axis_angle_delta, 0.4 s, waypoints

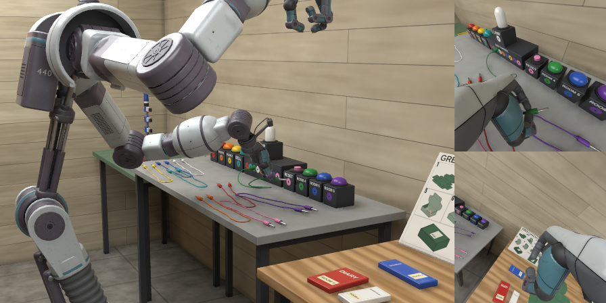R 453 -525 592, 0 0 -100, 100 0 0, 10, tips 24 37 133, 26 80 135, 9 54 93. L 724 68 81, 23 -44 -87, -53 -81 27, 0, tips 24 -45 133, 27 -72 135, 9 -56 79. Base. Camera -356 -1677 553, 45 88 -17, 89 -46 -1

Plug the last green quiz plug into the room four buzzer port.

right position: 0.0 0.0 0.0; gripper: 0.9; thumb: 0.0 0.0 0.0; index: 0.0 0.0 0.0; middle: 0.0 0.0 0.0
left position: 2.3 1.9 -0.8; rotation: -0.21 0.13 0.97 26.8; thumb: 0.1 -0.8 -0.4; index: 0.1 0.7 -0.4; middle: 0.0 0.0 0.0
